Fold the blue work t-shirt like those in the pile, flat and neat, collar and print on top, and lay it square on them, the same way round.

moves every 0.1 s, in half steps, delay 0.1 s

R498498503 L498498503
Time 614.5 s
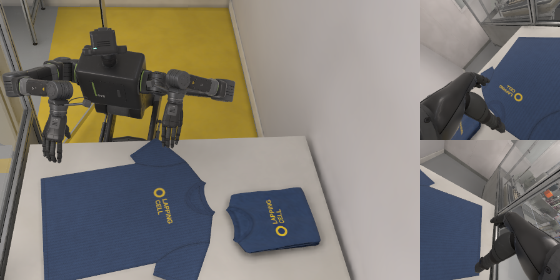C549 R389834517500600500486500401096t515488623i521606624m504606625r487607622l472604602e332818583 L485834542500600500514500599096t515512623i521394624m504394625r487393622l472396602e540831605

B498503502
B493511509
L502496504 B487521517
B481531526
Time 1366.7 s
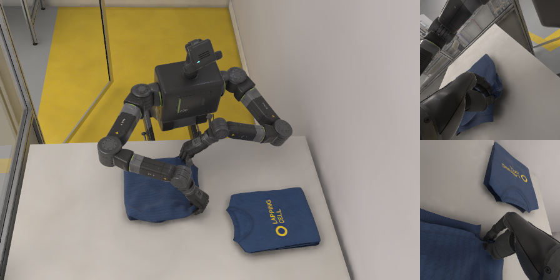C549 R517911508482598503597519481000t515532624i521546624m508548625r487547622l473549610e428855533 L508899564493600495597508521003t515451622i521431625m504435626r487438621l472436609e607875587

hold
R498500503
R498494503498498499500
R498484503498496496500 L499496502
R496472502499496494500 L499494502500500497500
R496458502499496492500 L499492502
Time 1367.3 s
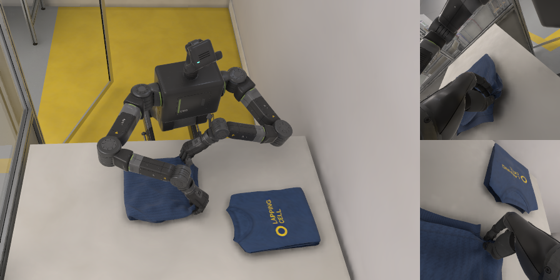C549 R517910508483598502597518483000t515532624i521547624m508548625r487547622l473549610e427855533 L508899563493600495597508521003t515451622i521431625m504435626r487438621l472436609e607875587

R497450500497496490500 L498488503500500497500
R497448500497494490500 L498486503501500498500
R496448499497494490500 L499482502501500496500
R496446499495494489500 L497478500499500494500
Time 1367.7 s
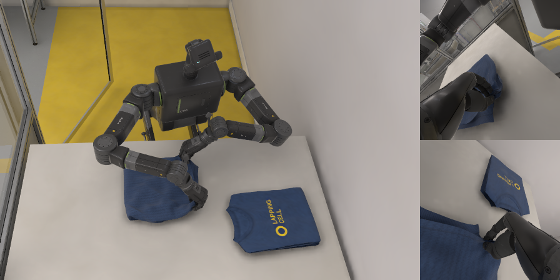C549 R516901508489599501598511485000t515532624i521547624m508548625r487547622l473549610e424853534 L508897564495600495598506521002t515451622i521431625m504435626r487438621l472436609e606873586

R496446499494494488500e483484507 L496472502500500493500
R494448498495494489500 L496464502500500493500
R494448498495496489500 L497456500499500492500
R495450496495496489500 L496452499499500492500
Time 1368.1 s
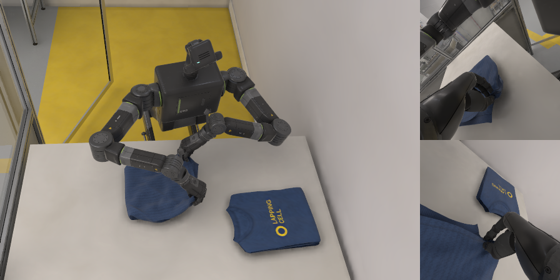C549 R515891507496600497599503489000t515532624i521547624m508548625r487547622l473549610e421850536 L507892563500600495598501521002t515451622i521431625m504435626r487438621l472436609e604868583

R496456499495496489500 L496452499499500492500
R497462498496496492500 L497456500499500494500
R497470498497496493500 L497462500498500496500
R498476499498498496500 L499470502500500497500
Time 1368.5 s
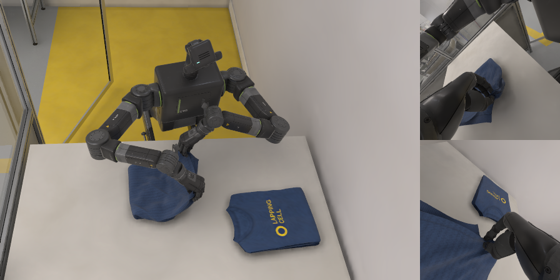C549 R514883506503600494600496492000t515532624i521547624m508548625r487547622l473549610e418849537 L507883563505600495598496521002t515451622i521431625m504435626r487438621l472436609e600860579

R500482500498498496500 L499478502500500497500
hold
L500494503
R500498503
